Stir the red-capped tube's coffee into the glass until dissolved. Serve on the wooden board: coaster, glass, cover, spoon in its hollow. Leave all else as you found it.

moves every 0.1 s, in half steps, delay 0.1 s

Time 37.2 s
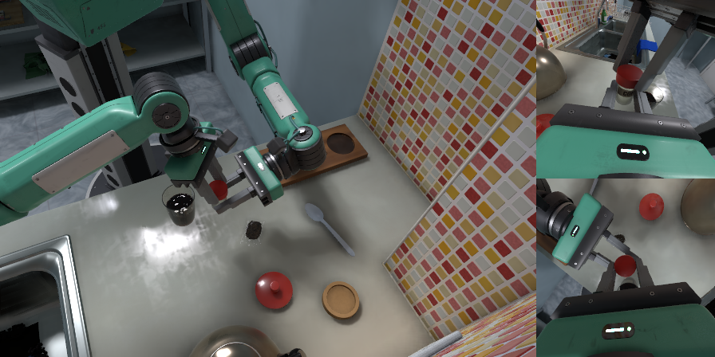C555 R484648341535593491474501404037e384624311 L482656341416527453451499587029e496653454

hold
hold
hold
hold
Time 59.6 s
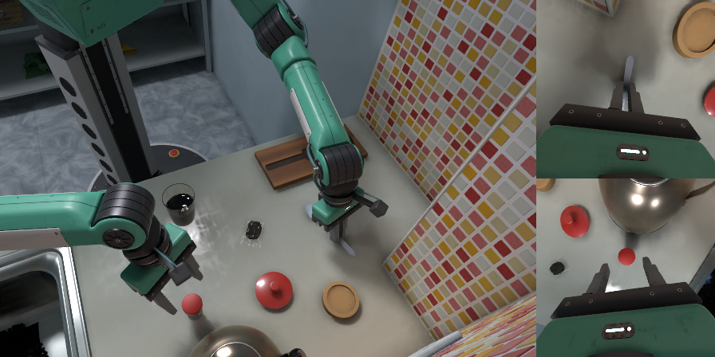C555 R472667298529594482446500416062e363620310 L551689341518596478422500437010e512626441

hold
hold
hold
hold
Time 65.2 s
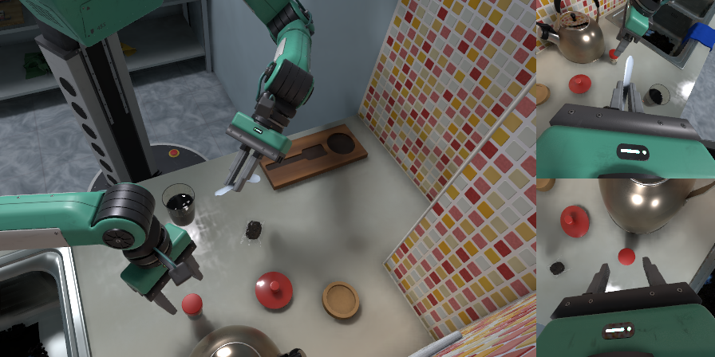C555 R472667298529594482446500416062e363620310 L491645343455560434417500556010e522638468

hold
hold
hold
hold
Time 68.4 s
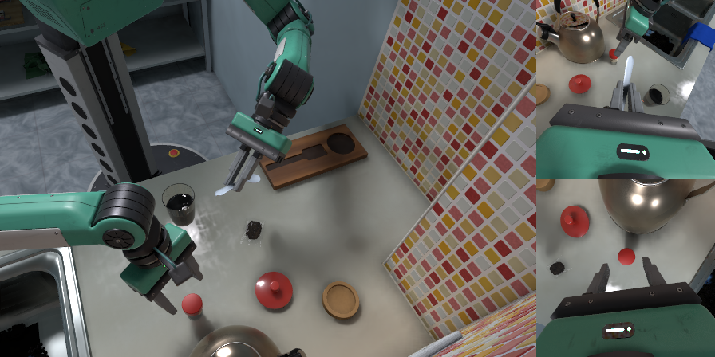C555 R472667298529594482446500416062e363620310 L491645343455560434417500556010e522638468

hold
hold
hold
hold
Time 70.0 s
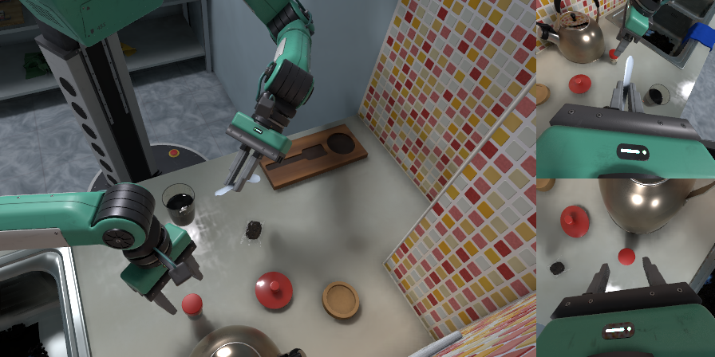C555 R472667298529594482446500416062e363620310 L491645343455560434417500556010e522638468

hold
hold
hold
hold
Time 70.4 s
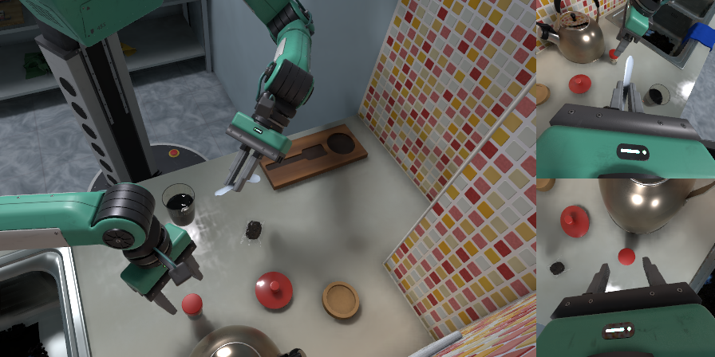C555 R472667298529594482446500416062e363620310 L491645343455560434417500556010e522638468

hold
hold
hold
hold
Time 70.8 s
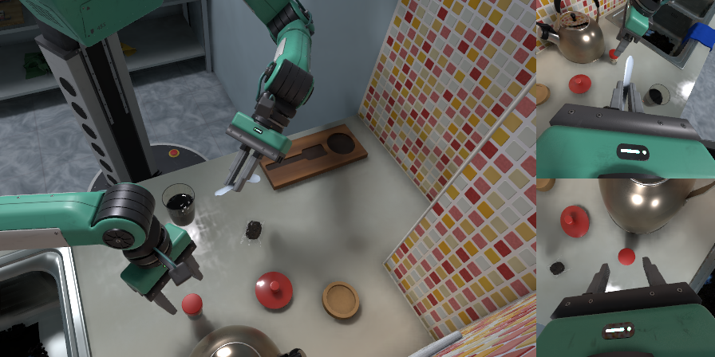C555 R472667298529594482446500416062e363620310 L491645343455560434417500556010e522638468

hold
hold
hold
hold
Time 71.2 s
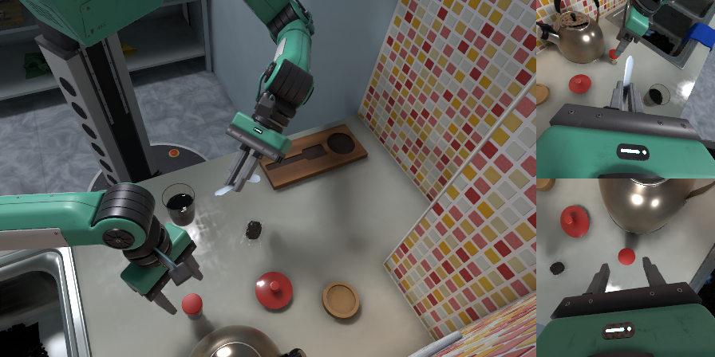C555 R472667298529594482446500416062e363620310 L491645343455560434417500556010e522638468

hold
hold
hold
hold
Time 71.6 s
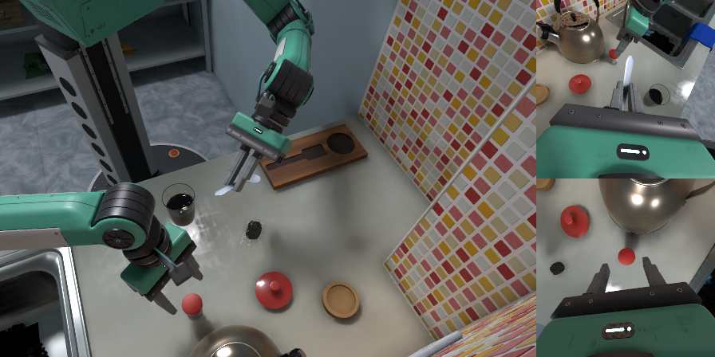C555 R472667298529594482446500416062e363620310 L491645343455560434417500556010e522638468

hold
hold
hold
hold
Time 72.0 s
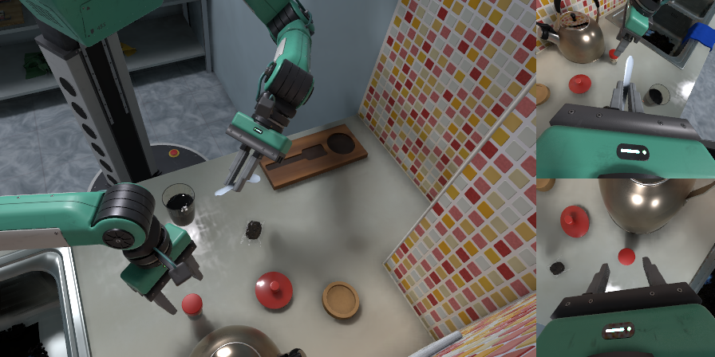C555 R472667298529594482446500416062e363620310 L491645343455560434417500556010e522638468

hold
hold
hold
hold
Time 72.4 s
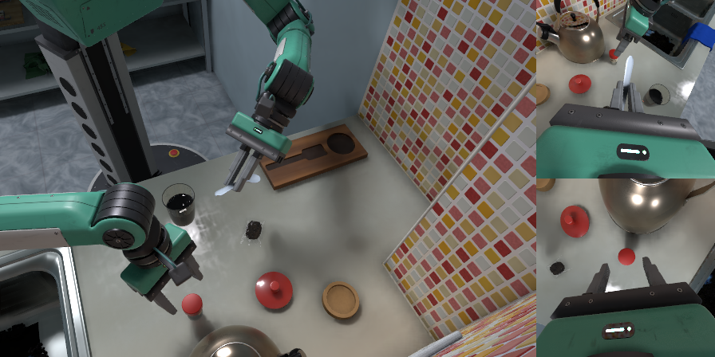C555 R472667298529594482446500416062e363620310 L491645343455560434417500556010e522638468

hold
hold
hold
hold
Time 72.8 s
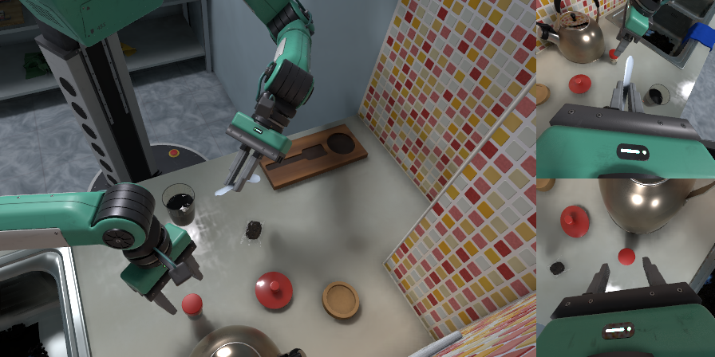C555 R472667298529594482446500416062e363620310 L491645343455560434417500556010e522638468

hold
hold
hold
hold
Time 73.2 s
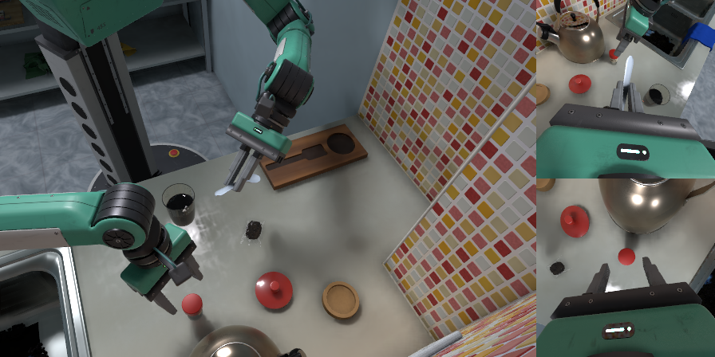C555 R472667298529594482446500416062e363620310 L491645343455560434417500556010e522638468

hold
hold
hold
hold
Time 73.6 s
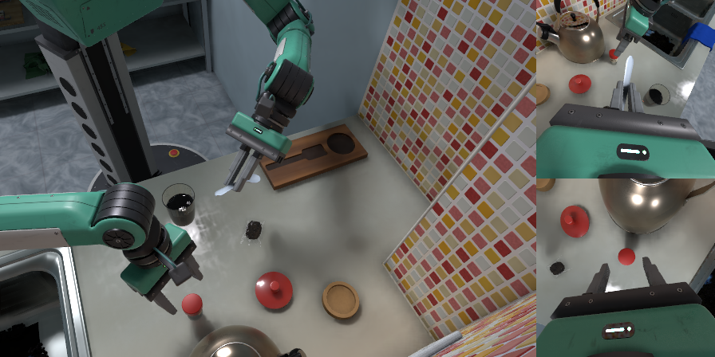C555 R472667298529594482446500416062e363620310 L491645343455560434417500556010e522638468

hold
hold
hold
hold
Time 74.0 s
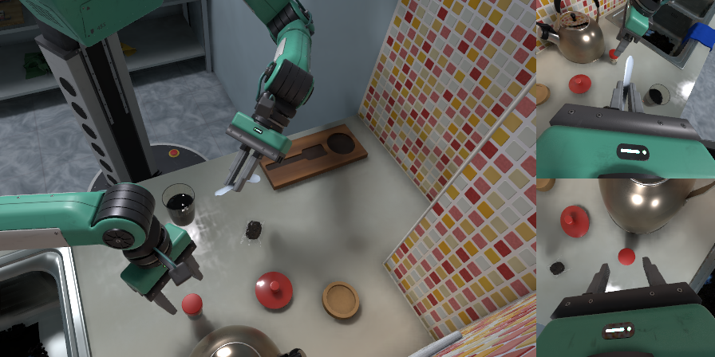C555 R472667298529594482446500416062e363620310 L491645343455560434417500556010e522638468

hold
hold
hold
hold
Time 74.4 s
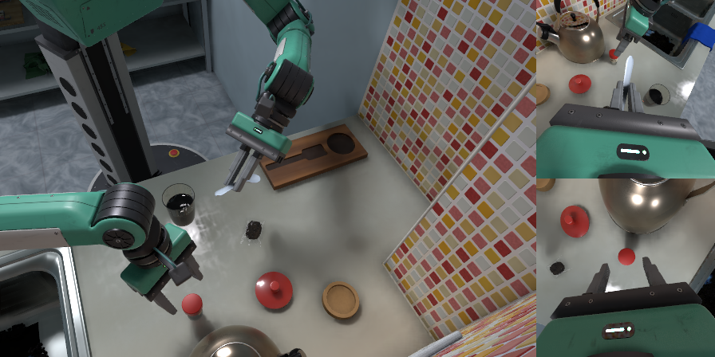C555 R472667298529594482446500416062e363620310 L491645343455560434417500556010e522638468

hold
hold
hold
hold
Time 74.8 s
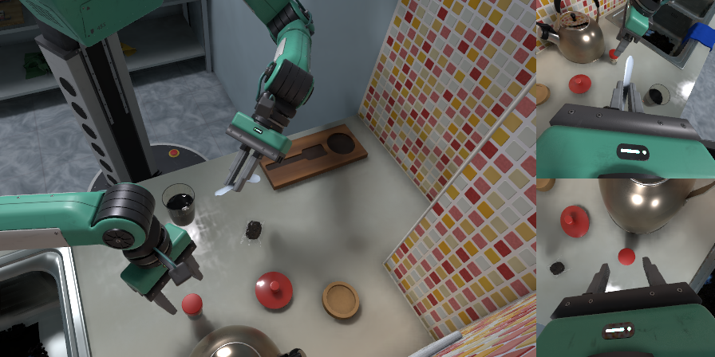C555 R472667298529594482446500416062e363620310 L491645343455560434417500556010e522638468

hold
hold
hold
hold
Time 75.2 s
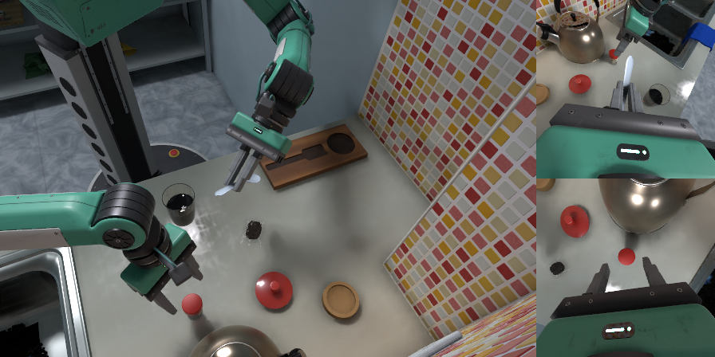C555 R472667298529594482446500416062e363620310 L491645343455560434417500556010e522638468

hold
hold
hold
hold
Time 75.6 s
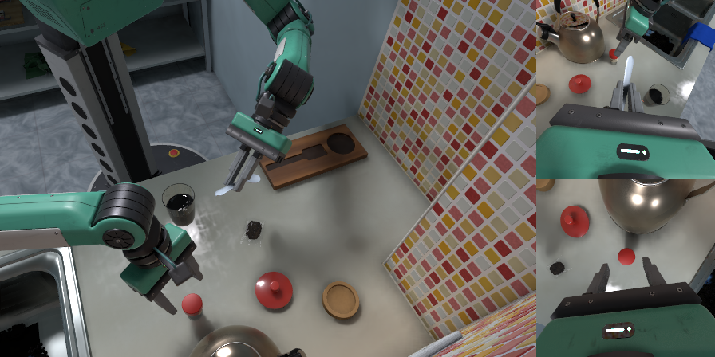C555 R472667298529594482446500416062e363620310 L491645343455560434417500556010e522638468

hold
hold
hold
hold
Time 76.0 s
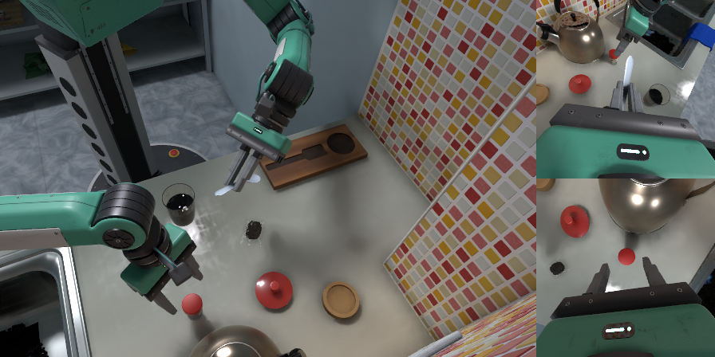C555 R472667298529594482446500416062e363620310 L491645343455560434417500556010e522638468

hold
hold
hold
hold
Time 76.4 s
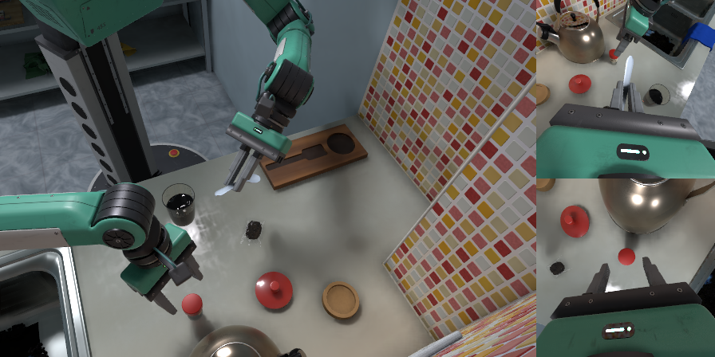C555 R472667298529594482446500416062e363620310 L491645343455560434417500556010e522638468

hold
hold
hold
hold
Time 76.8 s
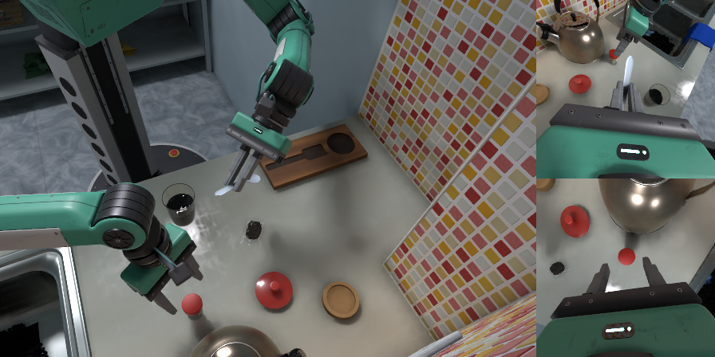C555 R472667298529594482446500416062e363620310 L491645343455560434417500556010e522638468

hold
hold
hold
hold
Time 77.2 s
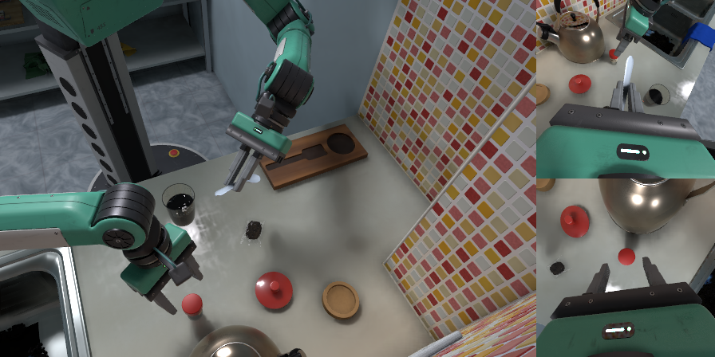C555 R472667298529594482446500416062e363620310 L491645343455560434417500556010e522638468

hold
hold
hold
hold
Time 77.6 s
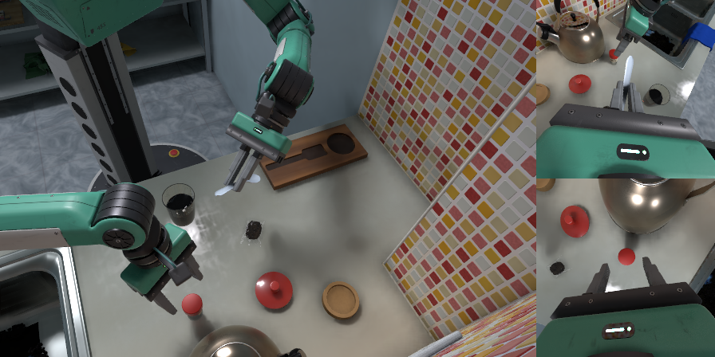C555 R472667298529594482446500416062e363620310 L491645343455560434417500556010e522638468

hold
hold
hold
hold
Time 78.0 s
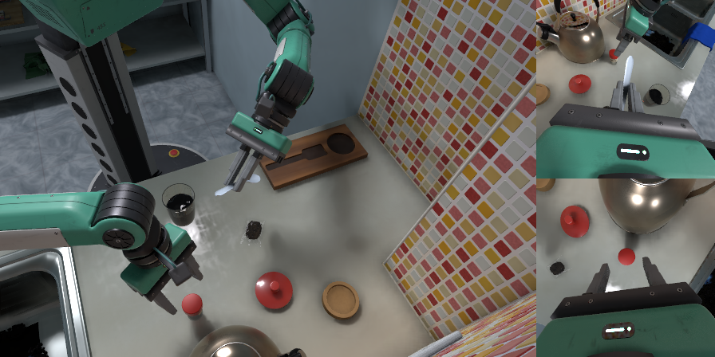C555 R472667298529594482446500416062e363620310 L491645343455560434417500556010e522638468

hold
hold
hold
hold
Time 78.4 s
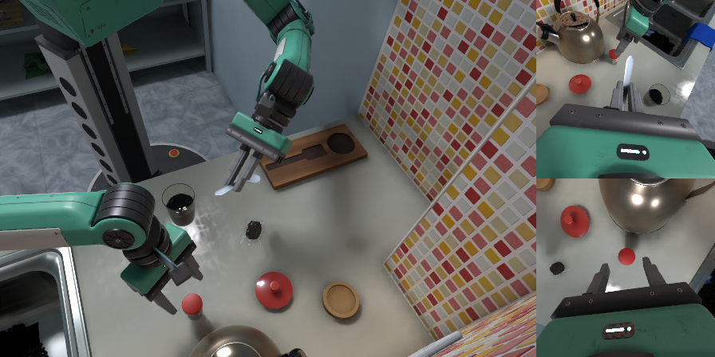C555 R472667298529594482446500416062e363620310 L491645343455560434417500556010e522638468

hold
hold
hold
hold
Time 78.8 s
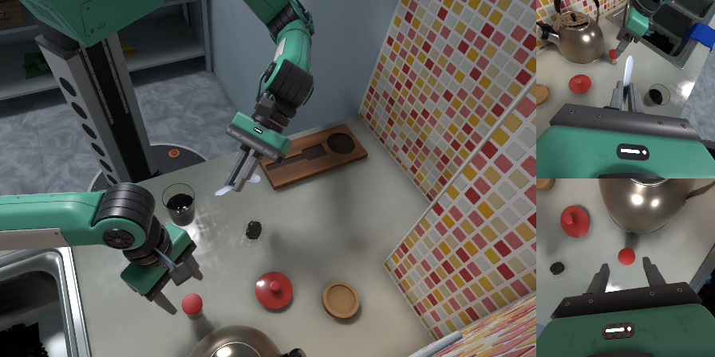C555 R472667298529594482446500416062e363620310 L491645343455560434417500556010e522638468

hold
L488494505495504505500
L478490506488510507500
L466488509482514512500
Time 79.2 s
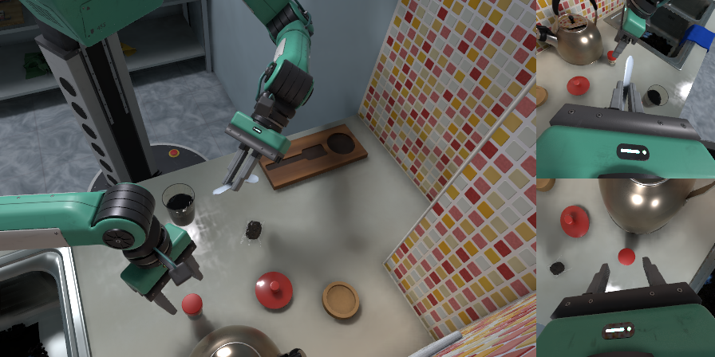C555 R472667298529594482446500416062e363620310 L489644343452557433419500558010e521640469

L457486511479518517500
L451484511476520520500
L451482511475520522500
L449482513477522523500
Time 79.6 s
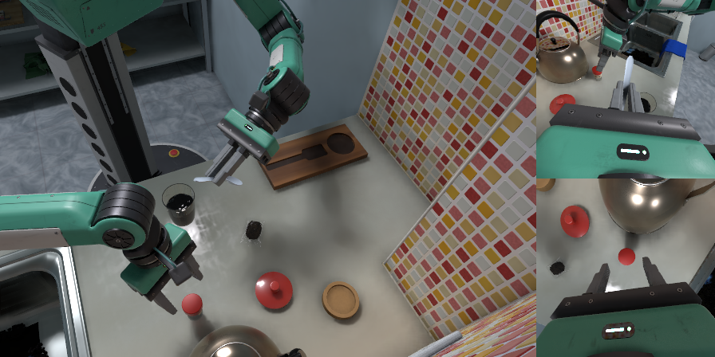C555 R472667298529594482446500416062e363620310 L479641345435537433428500570010e514648471

L450482515479522523500
L450482515479522523500
L452482516480520526500
L452482516480520526500
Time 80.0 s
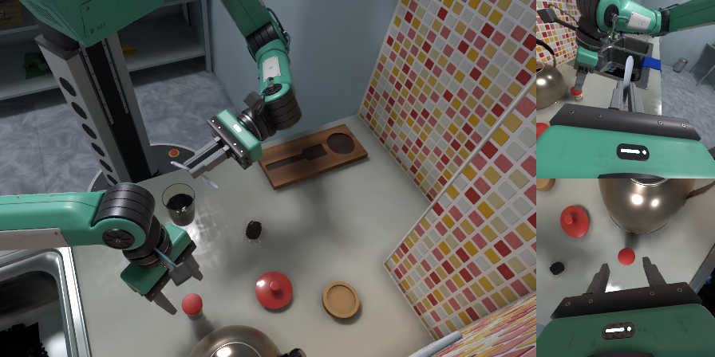C555 R472667298529594482446500416062e363620310 L468637348421514441440499580010e505655469

L454486516483520524500
L458498515485518523500
L465518513488516520500
L479546509492510512500
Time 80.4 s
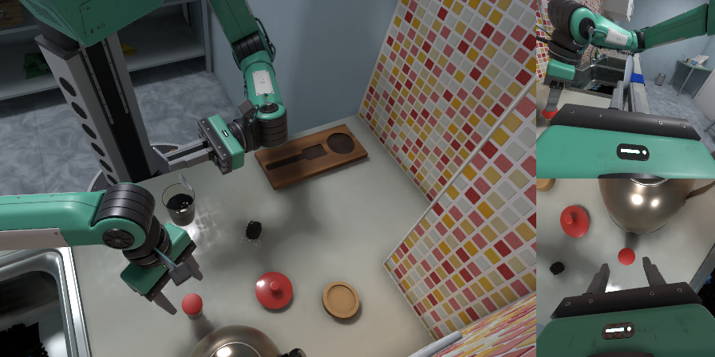C555 R472667298529594482446500416062e363620310 L460638350413494452452500588010e495660467

L493566504
L499574504
L499572504
L499560504
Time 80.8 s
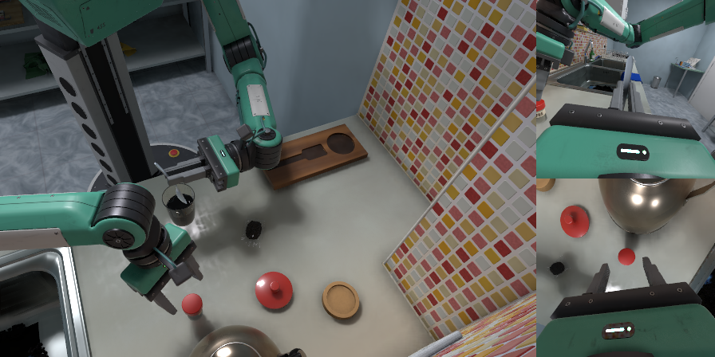C555 R472667298529594482446500416062e363620310 L459653350412492453453500588010e490663468

L499542502
L501520498
L504506499
L514498508
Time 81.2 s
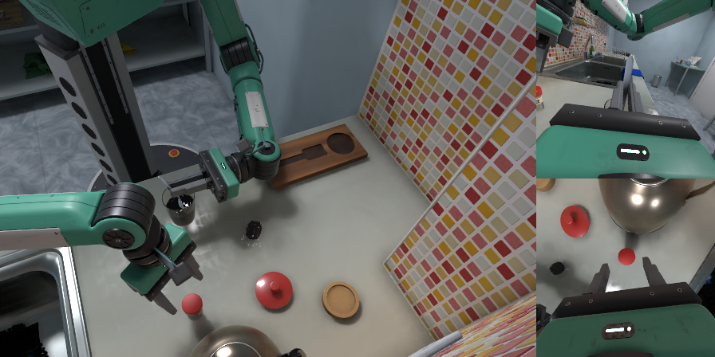C555 R472667298529594482446500416062e363620310 L459659350412492453453500588010e489663467

L519498520
L499496518e495506509
L473496507
L464498488
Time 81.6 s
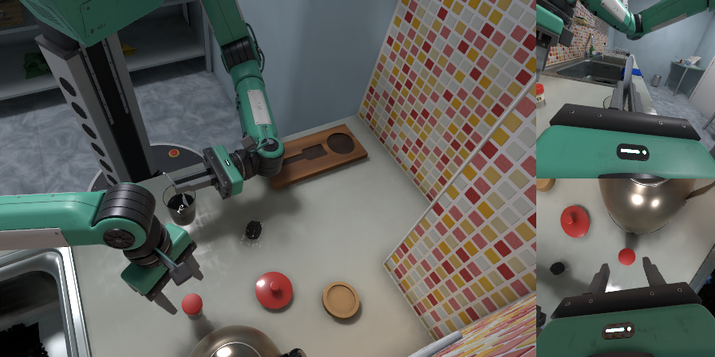C555 R472667299529594482446500416062e363620310 L459659352412492453453500588010e488665469

L473498476
L503498482
L530500498
L534498518
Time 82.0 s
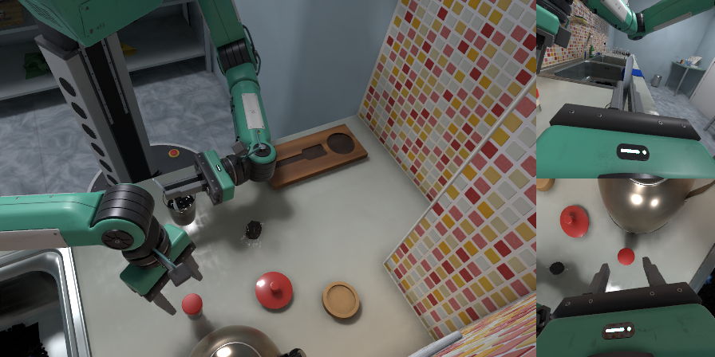C555 R472667298529594482446500416062e363620310 L459659349412492453453500588010e488663466

L525496530
L496498524
L469498508
L464498488
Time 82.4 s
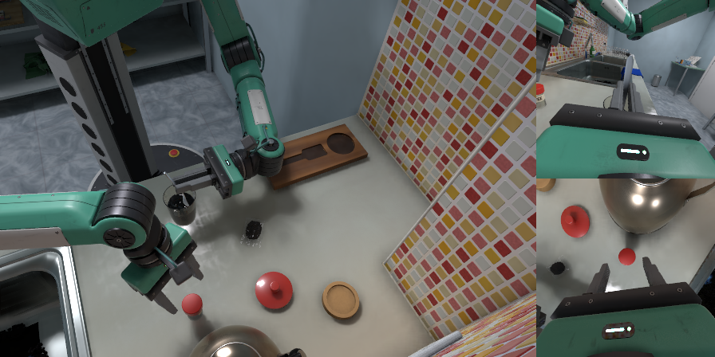C555 R472667299529594482446500416062e363620310 L459659352412492453453500588010e488665469

L475498477
L503498482
L528498497
L534498518
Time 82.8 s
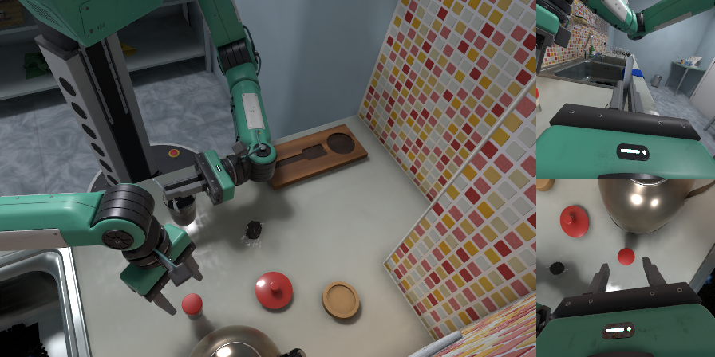C555 R472667298529594482446500416062e363620310 L459659348412492453453500588010e488663466

L525498530
L497498524
L471496508
L464498488
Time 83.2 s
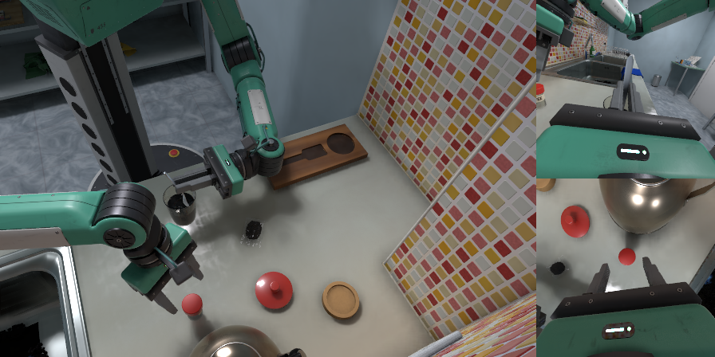C555 R472667299529594482446500416062e363620310 L459659352412492453453500588010e488664469

L473498476
L501498482
L530500498
L536498518
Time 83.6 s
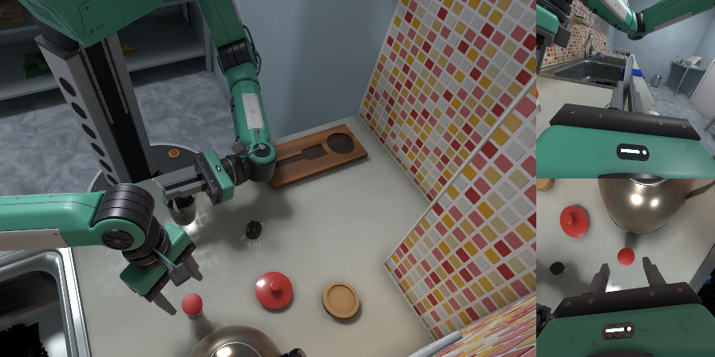C555 R472667298529594482446500416062e363620310 L459659348412492453453500588010e488663466

L525498530
L496498524
L469496508
L464498488
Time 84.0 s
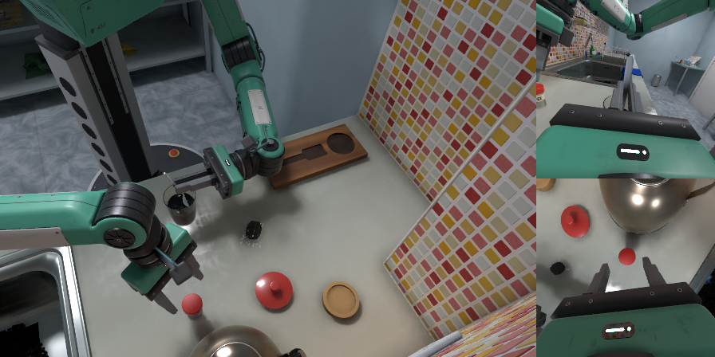C555 R472667299529594482446500416062e363620310 L459659352412492453453500588010e488664469

L475498477
L503498482
L528498497
L534498518
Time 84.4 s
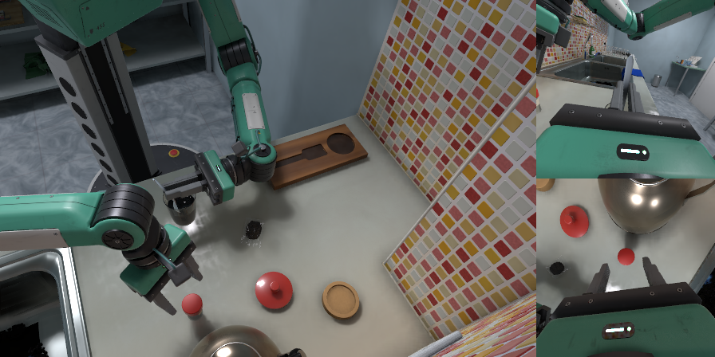C555 R472667298529594482446500416062e363620310 L459659348412492453453500588010e488663466

L524498532
L497498524
L471496507
L464498488
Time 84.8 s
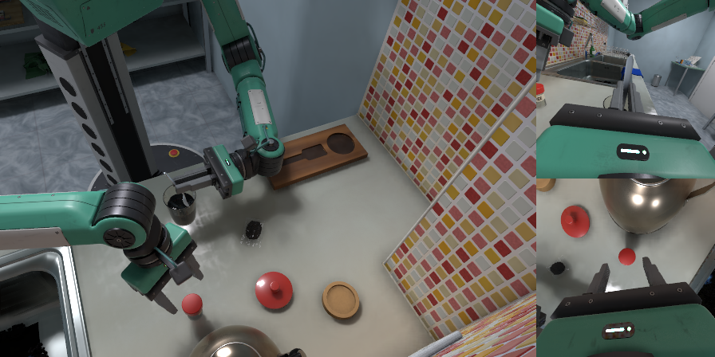C555 R472667299529594482446500416062e363620310 L459659352412492453453500588010e489664469

L473498476
L501498482e493492473
L529498500
L536498518
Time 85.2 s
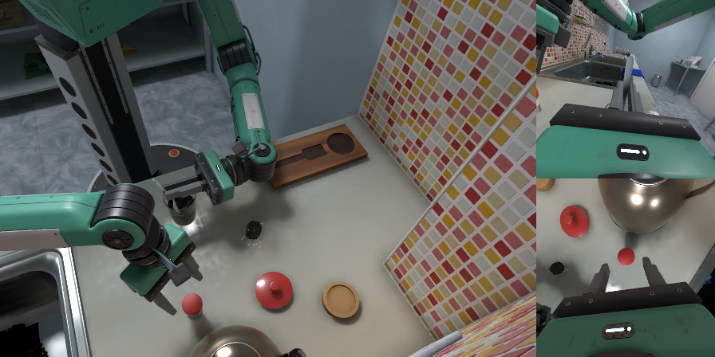C555 R472667298529594482446500416062e363620310 L459659349412492453453500588010e488663466

L525498530
L496498524
L469496506
L462498487
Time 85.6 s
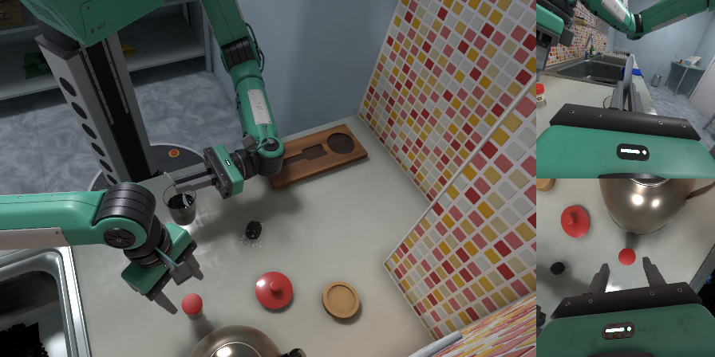C555 R472667299529594482446500416062e363620310 L459659352412492453453500588010e488665469

L473498476
L505498483
L530498498
L534498518
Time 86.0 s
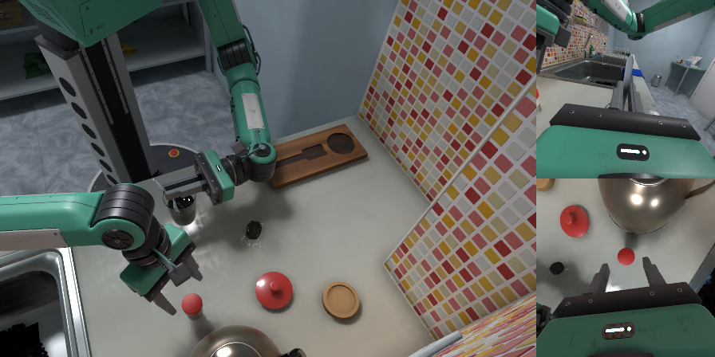C555 R472667298529594482446500416062e363620310 L459659349412492453453500588010e488663466

L525498530
L496498524
L469496508
L462498487
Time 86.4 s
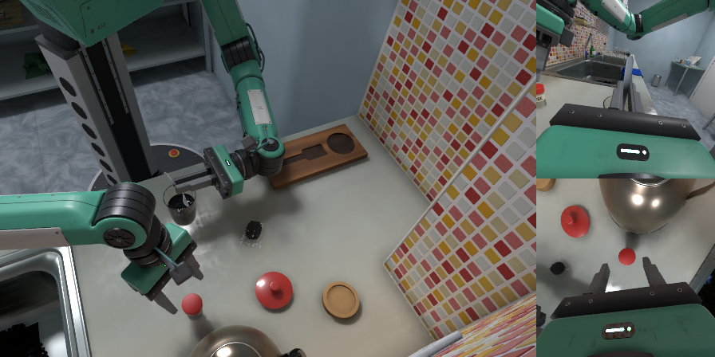C555 R472667299529594482446500416062e363620310 L459659352412492453453500588010e488664469

L475498477
L503498482
L530500498
L534498518
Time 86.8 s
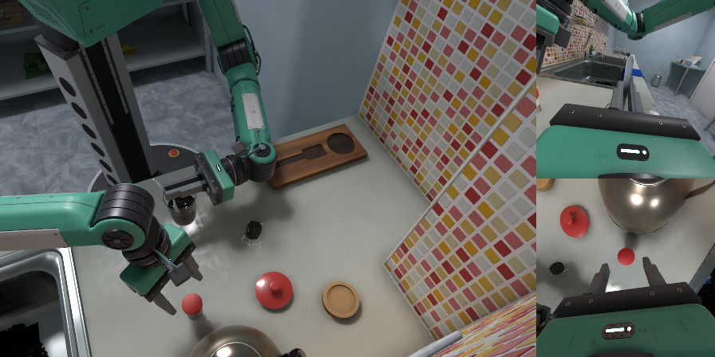C555 R472667298529594482446500416062e363620310 L459659348412492453453500588010e488663466

L527498530
L514498525
hold
hold
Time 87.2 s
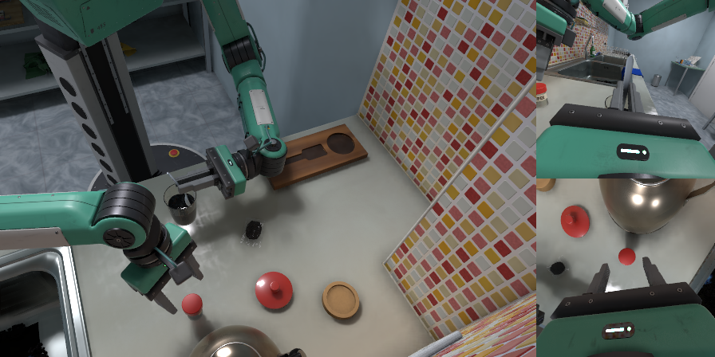C555 R472667299529594482446500416062e363620310 L462659353412492453453500588010e490664469

hold
hold
hold
L482498503
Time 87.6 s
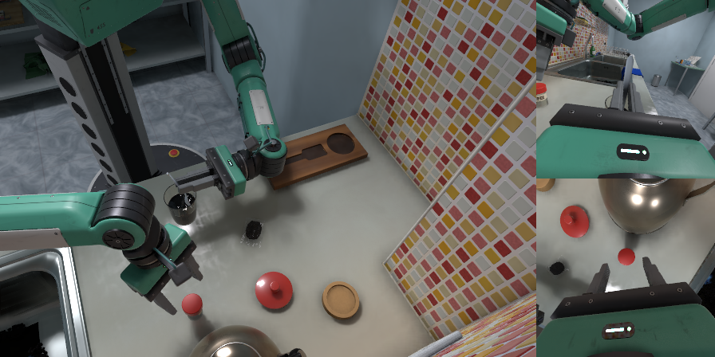C555 R472667298529594482446500416062e363620310 L462659352412492453453500588010e490664469

L465498501
L462498487
L473496476
L503496482
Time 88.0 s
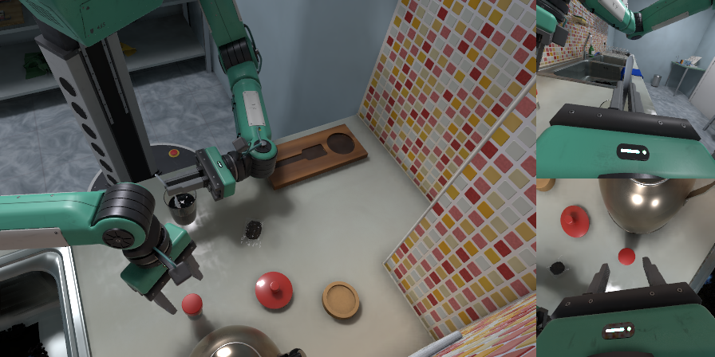C555 R472667298529594482446500416062e363620310 L456659349412492453453500588010e487664467

L529500500
L536498518
L525498530
L496498524
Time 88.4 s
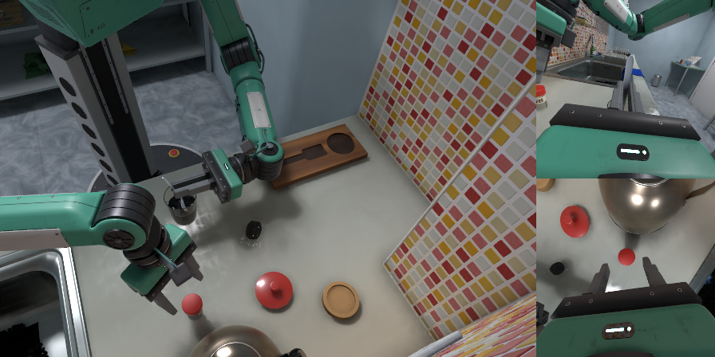C555 R472667298529594482446500416062e363620310 L462659351412492453453500588010e490663468

L469496508
L464498488
L475498477
L503498482
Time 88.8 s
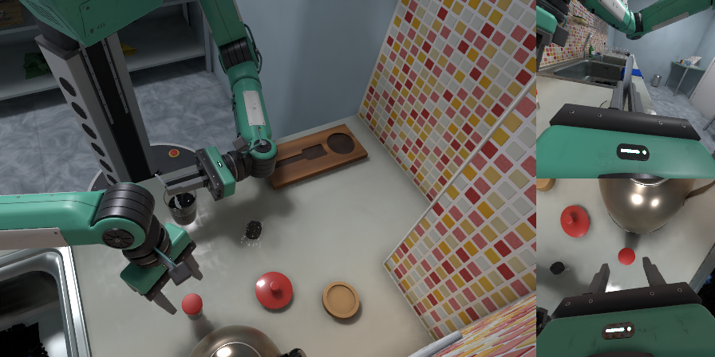C555 R472667298529594482446500416062e363620310 L456659349412492453453500588010e487664467

L530498498
L534498518
L522498531e505506518
L496498524
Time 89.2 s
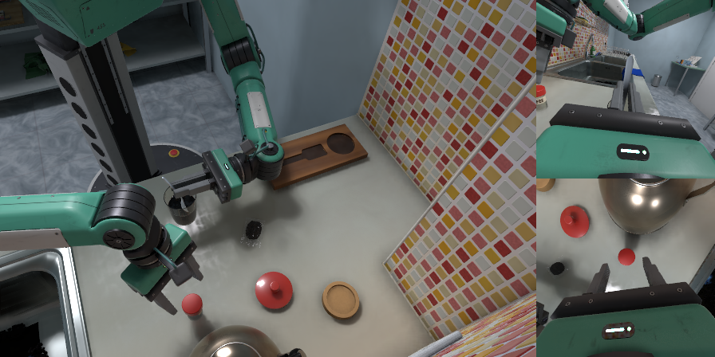C555 R472667298529594482446500416062e363620310 L462659352412492453453500588010e489664468

L471496507
L464498488
L473498476
L503498482
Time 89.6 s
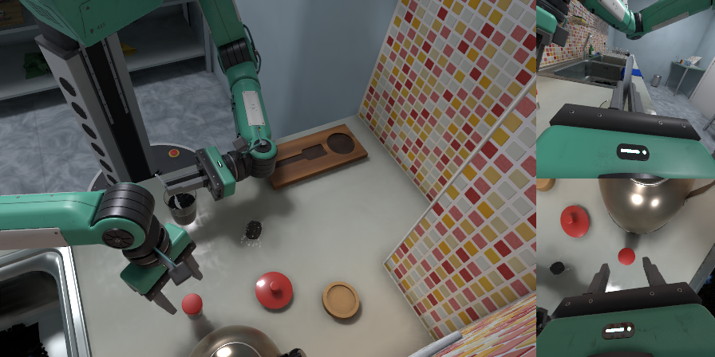C555 R472667298529594482446500416062e363620310 L456659349412492453453500588010e486664467

L530498498
L536498518
L525498530
L496498524
